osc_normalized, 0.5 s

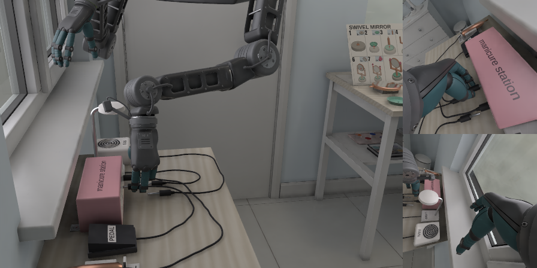R 437 -139 294, 0 0 -100, 100 0 0, 96, tips 15 -12 123, 21 106 124, 4 106 125, -13 107 122. L 572 133 44, -13 -23 -96, -71 -66 25, 8, tips 14 -35 124, 24 -58 126, 5 -57 125, -10 -42 56. Camera 1265 671 539, -82 -43 -39, -47 88 1

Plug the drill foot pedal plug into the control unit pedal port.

[0.000, 0.001, 0.000, 0.000, 0.000, 0.000, -1.00, 0.000, 0.000, 0.000, 0.000, 0.000, 0.000, 0.000, 0.000, 0.000, 0.000, 0.000, 0.000, 0.049, -0.116, 0.017, 0.000, 0.000, 0.000, 1.00, 0.004, -0.022, -0.012, -0.006, 0.016, -0.010, 0.002, 0.016, -0.013, 0.000, 0.000, 0.000]
